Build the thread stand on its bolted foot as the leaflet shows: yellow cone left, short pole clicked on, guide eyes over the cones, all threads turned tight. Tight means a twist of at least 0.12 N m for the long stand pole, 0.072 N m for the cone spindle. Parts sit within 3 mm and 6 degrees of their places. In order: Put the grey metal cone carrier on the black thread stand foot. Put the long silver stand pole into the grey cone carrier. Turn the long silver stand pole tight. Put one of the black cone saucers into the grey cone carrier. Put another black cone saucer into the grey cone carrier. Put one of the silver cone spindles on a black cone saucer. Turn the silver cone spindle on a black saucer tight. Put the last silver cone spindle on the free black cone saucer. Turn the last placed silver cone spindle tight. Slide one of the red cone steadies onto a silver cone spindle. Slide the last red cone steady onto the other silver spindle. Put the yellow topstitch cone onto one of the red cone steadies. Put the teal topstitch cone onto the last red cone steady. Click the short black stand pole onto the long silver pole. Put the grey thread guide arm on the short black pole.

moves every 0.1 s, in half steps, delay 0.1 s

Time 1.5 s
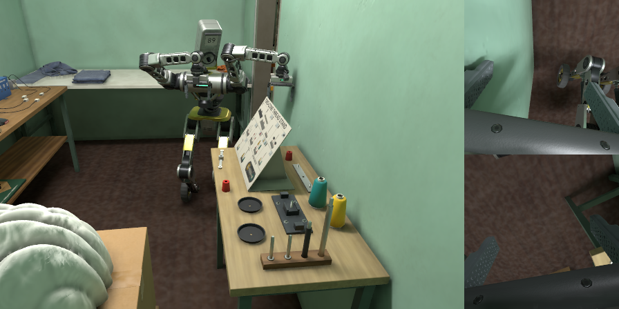C526 R456625673500600500599500488110e387582691 L566624668500600500401500511110e498567691

hold
R500498500 L500498500
R500490500e500490500 L500490500e500490500
R500478500e500478500 L500480500e500478500
R500470500e500468500 L500470500e500468500
R500462500e500462500 L500462500e500462500
R500454500e500458500 L500454500e500458500
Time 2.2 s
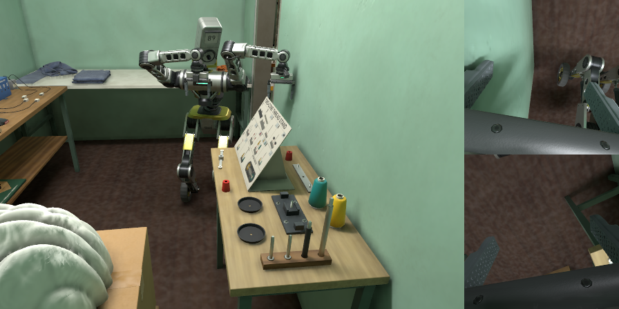C526 R456621673500600500599500488110e387578691 L566619668500600500401500511110e498563691

R500446500e502454501 L500446500e501456503
R500452500e502456501 L500452500e501458503
R500460500e500460500 L500460500e500460500
R500462500e500460500 L500462500e500460500
R500462500e500460500 L500462500e500460500
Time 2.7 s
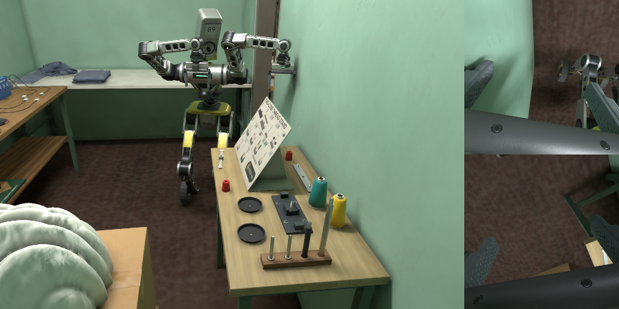C526 R456608673500600500599500488110e387566692 L566607668500600500401500511110e498551691

R500460500e500460500 L500460500e500460500
R500462500e500460500 L500460500e500460500
R500460500e500460500 L500460500e500460500
R500460500e500460500 L500462500e500460500
R500458500e500460500 L500460500e500460500
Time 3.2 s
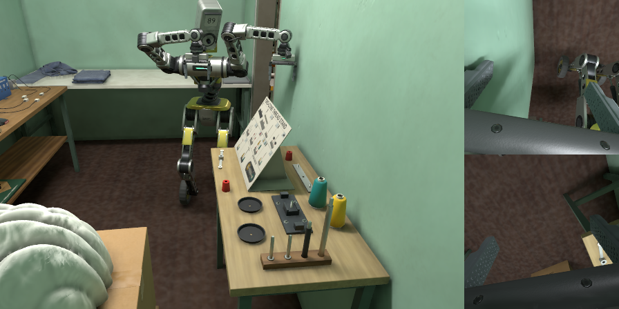C526 R456597673500600500599500488110e387555692 L566596668500600500401500511110e498540691

R500462500e500460500 L500460500e500460500
R500460500e500460500 L500460500e500460500
R500460500e500460500 L500460500e500460500
R500462500e500462500 L500462500e501460498
R500460500e500460500 L500460500e500460500
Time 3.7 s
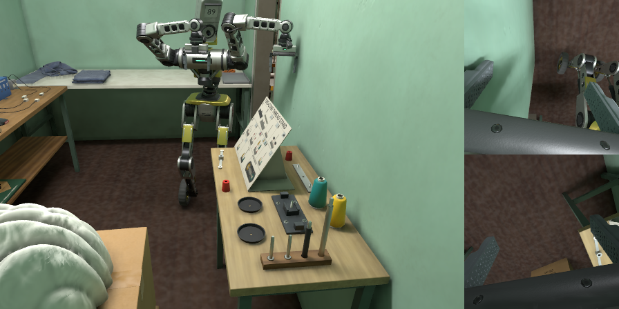C526 R456586673500600500599500488110e387544692 L566584668500600500401500511110e498529691

R500460500e500460500 L500460500e500460500
R500462500e500460500 L500460500e500460500
R500462500e500460500 L500462500e500460500
R500460500e500460500 L500462500e500460500
R500462500e500462500 L500462500e501460498
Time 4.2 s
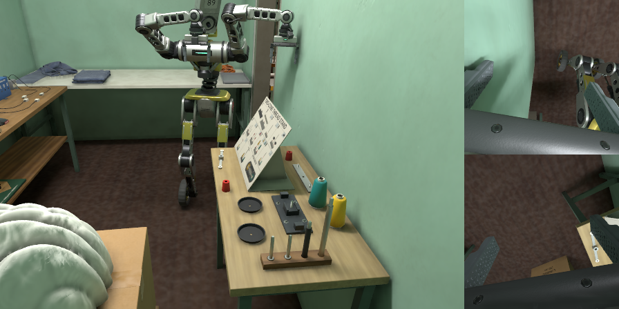C526 R456575673500600500599500488110e387533692 L566574668500600500401500511110e498518691

R500468500e499464497 L500468500e499462497
R500478500e499470497 L500478500e499468497
R500488500e498482499 L500488500e499482497
hold
R500498500
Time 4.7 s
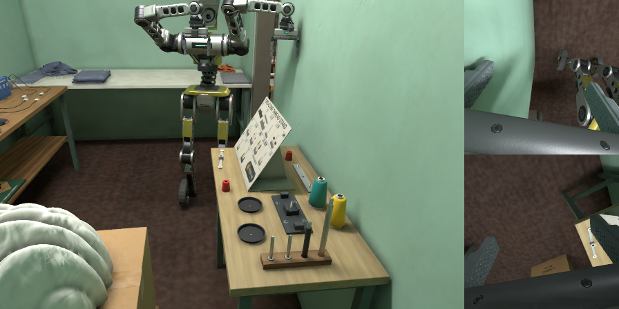C526 R456568673500600500599500488110e387524691 L566566668500600500401500511110e498509691

hold
hold
L500498500
B501500497
B505500487
B511500473
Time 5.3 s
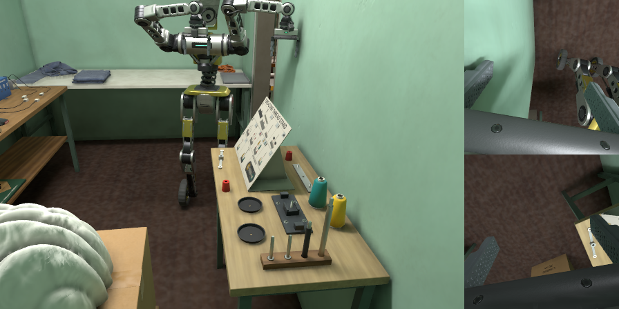C526 R456567673500600500599500488110e387524691 L566566667500600500401500511110e498509690

R497500497 L497500497 B517499458
L496500494 B522499446
R496500499 B526499437
B528498431
B528498429
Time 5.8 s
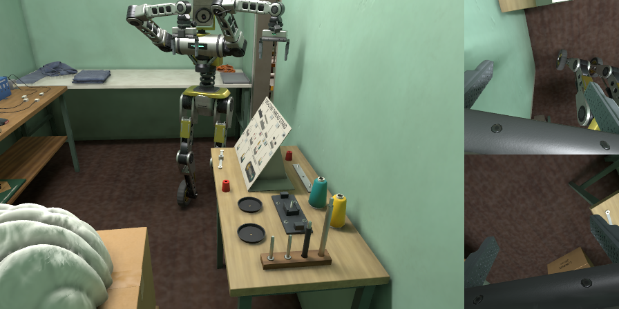C526 R439567666500600500596500472110e374524695 L547566641500600500404500528110e484509675

B527498431
B526499437
B522499446
B517499457
B511499470
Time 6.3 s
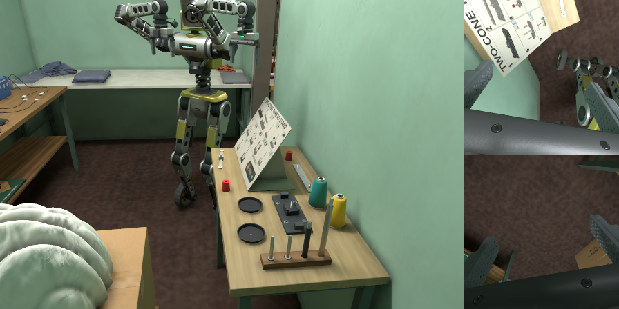C526 R413567659500600500586500449110e358524704 L512566609501600500414500551110e459510658

B506500485
R504500500 L506500502 B504500497
B507500501
B515500501
L496500498 B523500500
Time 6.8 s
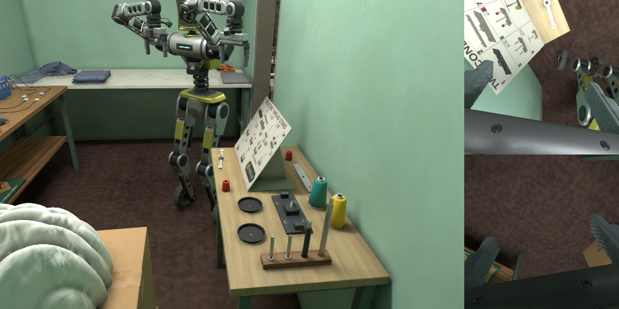C526 R407567658500600500583500444110e354524706 L503566602500600500417500556110e452509654

B531500500
B538500500
B544500500
B549500500
B554500500
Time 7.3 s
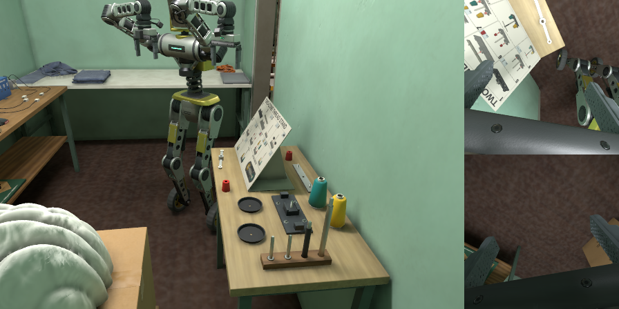C526 R397567644500600500583500444110e344524691 L493566588500600500417500555110e442509640

B558500500
B562500500
B565500500
B568500501
B570500501
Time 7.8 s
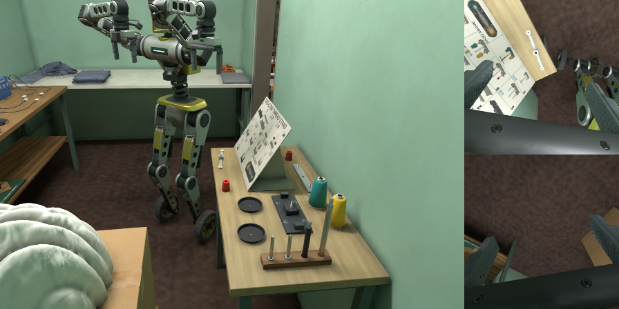C526 R379567616500600500583500444110e326524664 L475566561500600500417500555110e424509612

B571500500
B571500500
B570500500
B568500500
B566500500
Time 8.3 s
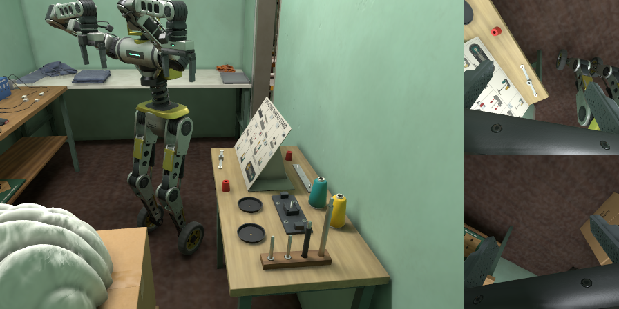C526 R357568584500600500583500444110e304524631 L453566528500600500417500555110e403509580

B564500501
B560500501
B556500500
B550500500
B545500500
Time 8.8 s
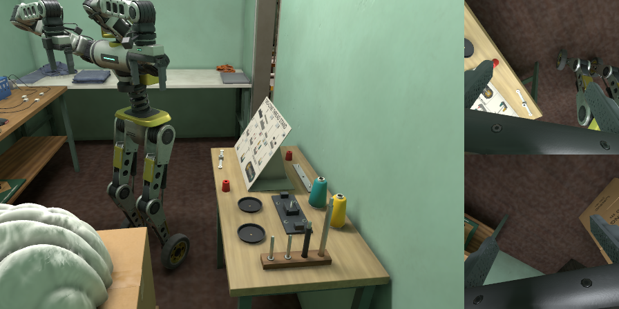C526 R338568555500600500583500444110e285524603 L434566500500600500417500555110e384509552

B539500500
B532500500
B525500500
B519500500
B511500500
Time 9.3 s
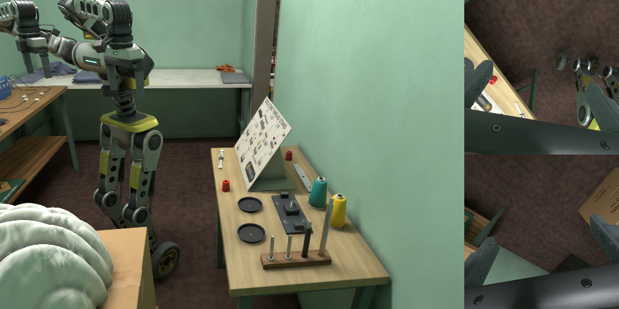C526 R327568538500600500583500444110e274524586 L423566483500600500417500555110e372509535

B504500500
B501500503
B502500507
B504500511
B506500514
